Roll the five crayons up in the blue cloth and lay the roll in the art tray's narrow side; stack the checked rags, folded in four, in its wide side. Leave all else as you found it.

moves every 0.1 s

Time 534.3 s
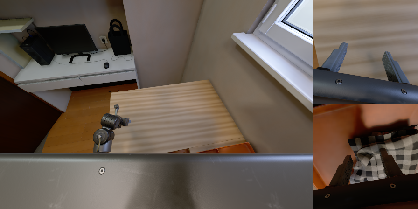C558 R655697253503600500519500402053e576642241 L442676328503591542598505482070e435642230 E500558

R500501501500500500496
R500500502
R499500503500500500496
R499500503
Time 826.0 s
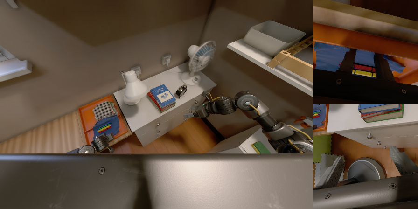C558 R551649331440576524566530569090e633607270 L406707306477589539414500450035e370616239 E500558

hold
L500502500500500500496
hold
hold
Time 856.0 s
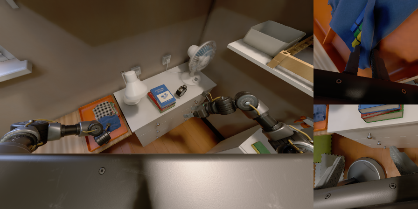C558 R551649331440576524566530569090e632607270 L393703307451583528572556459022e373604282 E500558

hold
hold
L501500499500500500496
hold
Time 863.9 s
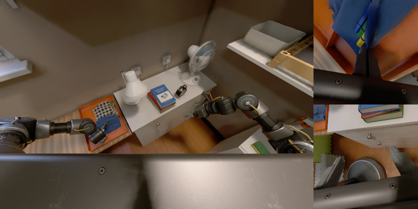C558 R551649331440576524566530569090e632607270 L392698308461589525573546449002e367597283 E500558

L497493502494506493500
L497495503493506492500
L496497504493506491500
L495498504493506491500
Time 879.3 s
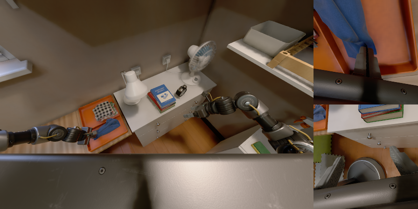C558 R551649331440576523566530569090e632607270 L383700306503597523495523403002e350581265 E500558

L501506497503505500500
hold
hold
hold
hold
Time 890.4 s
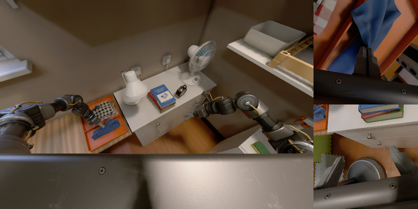C558 R551649331440576524566530569090e633607270 L396697324534592479576460450002e372592294 E500558

L502490498506506507500
L502494497507506508500
L503497497507506509500
L503498496508506509500
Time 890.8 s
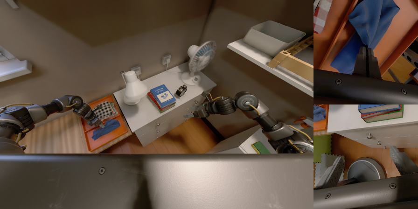C558 R551649331440576523566530569090e632607270 L397694323521597485576474440002e366589289 E500558

L503498495508506509500
L504499494508506509500
L504499493509506510500
L504499493509505510500
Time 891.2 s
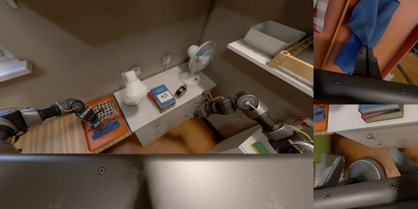C558 R551649331440576523566530569090e632607270 L398694320509599494573490433002e363587285 E500558

L504499494509505510500
L504499494508506509500
L504500494508506509500
L504502494509506509500
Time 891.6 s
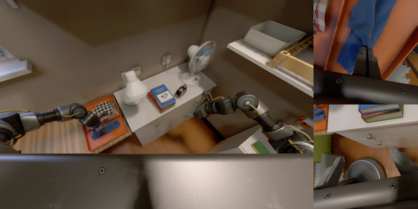C558 R551649331440576524566530569090e632607270 L399694318496600506568507427002e362588283 E500558

L504503494510506509500
L504505494511507508500
L504507494511507508500e500507493
L504509494511507508500
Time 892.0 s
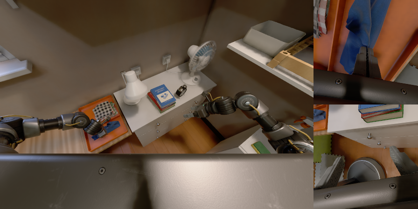C558 R551649331440576524566530569090e632607270 L401696315484596524557528423002e362591280 E500558

L505509495511506508500
L504509495510506508500
L503508495510506507500
L502506497509505506500
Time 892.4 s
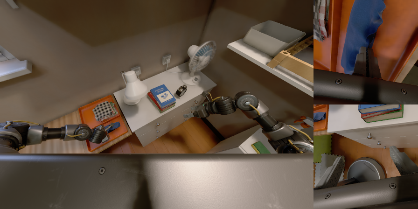C558 R551649331440576523566530569090e632607270 L403700313477589538547545424002e363595277 E500558

L501503498507504505500
hold
L500500500502501501500
hold
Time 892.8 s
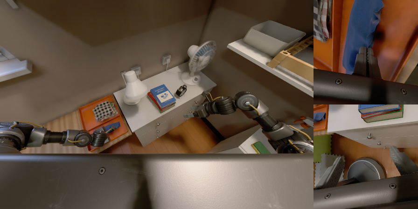C558 R551649331440576524566530569090e632607270 L403700313475587543544550425002e364597278 E500558

hold
hold
hold
L501501500502500501500
L501503499504500502500
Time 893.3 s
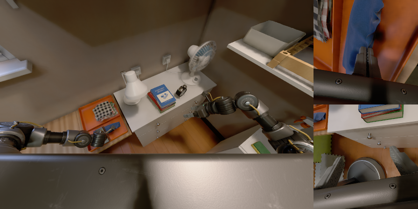C558 R551649331440576524566530569090e632607270 L403700313475586544543551426002e364597278 E500558

L502505497507500504500
L502505497508500505500
L502506496508500505500
L502505497508500505500e526517516
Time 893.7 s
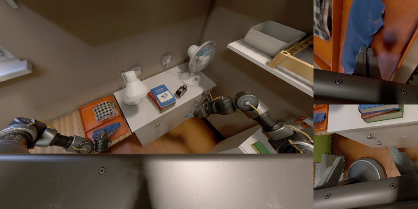C558 R551649331440576524566530569090e632607270 L404703312470580552540560431002e371601284 E500558

L501504498508500505500e526518512
L500502498507500504500e523516510
L500501499
hold
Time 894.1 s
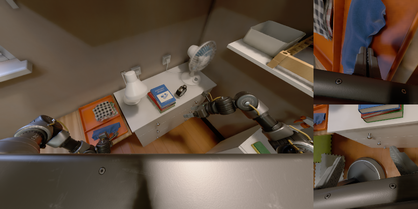C558 R551649331440576523566530569090e632607270 L404704311466573559536568436002e379607288 E500558

hold
hold
hold
hold
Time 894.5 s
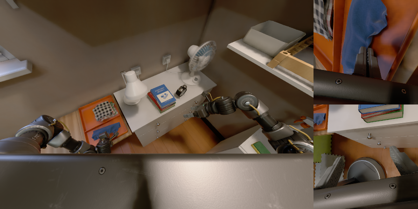C558 R551649331440576524566530569090e632607270 L404704311466573559537568437002e380607288 E500558

hold
hold
L500500500500500500510
L500500500500500500508
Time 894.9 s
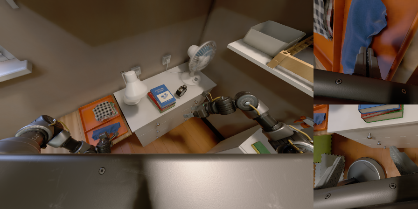C558 R551649331440576524566530569090e632607270 L404704311466573559537568436002e380607288 E500558

hold
hold
L500500500500500500510
hold
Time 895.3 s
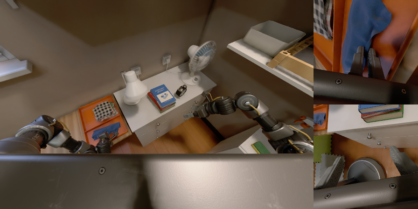C558 R551649331440576524566530569090e632607270 L404704311466573559537568436015e380607288 E500558

hold
hold
L500499500500500500504
L501496498
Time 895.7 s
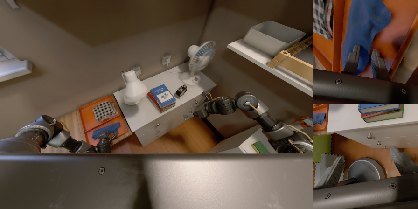C558 R551649331440576524566530569090e632607270 L404704311466573559537568436024e380607288 E500558

L502492495498500499504
L504488492497500498500e493495498
L505484491497500498506e493496497
L504482489496500498500e491495496
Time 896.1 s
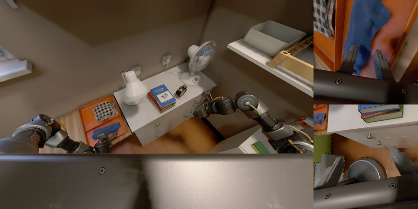C558 R551649331440576523566530569090e632607270 L405699308468576556538565434034e378605288 E500558

L500481487495500497505e483490491
L495481485494500496500e473486481
L491480482493500496506e465482471
L488480482493500496500e462477464
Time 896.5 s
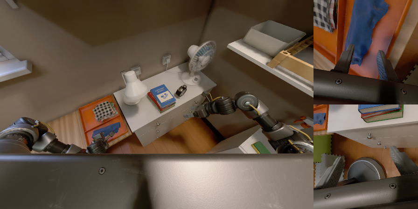C558 R551649331440576523566530569090e632607270 L404691302471582549541557429045e368600281 E500558

L488481482493500496505e462472462
L490485485494500496500e469472468
L493489489495500496500
L495493494
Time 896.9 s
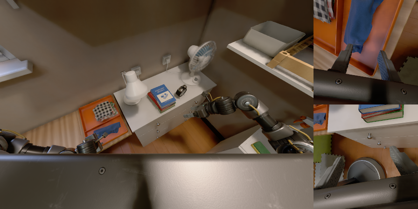C558 R551649331440576524566530569090e633607270 L400686297475587543544550425050e356590269 E500558

L498497497498500499500
hold
hold
hold
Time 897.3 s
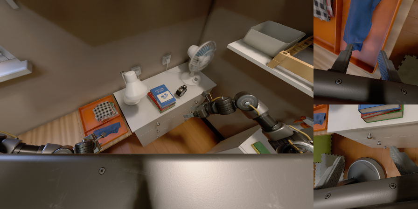C558 R551650331440576523566530569090e632607270 L399684295476588541544547424050e354587267 E500558

L494496494499500499515
L486491488497500498530
L475483480496500498500
L468478474495500497538
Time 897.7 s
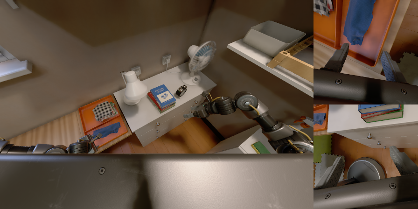C558 R551650331440576523566530569090e632607270 L394681291478590538545544422071e349580262 E500558

L465475470495500497500
L466475470495500497524
L472480475495500497500
L480486483496500498500
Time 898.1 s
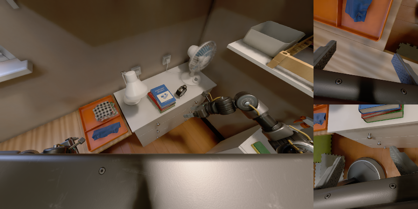C558 R551649331440576524566530569090e633607270 L381671280482593531547536419110e342562248 E500558

L490493491
hold
hold
hold
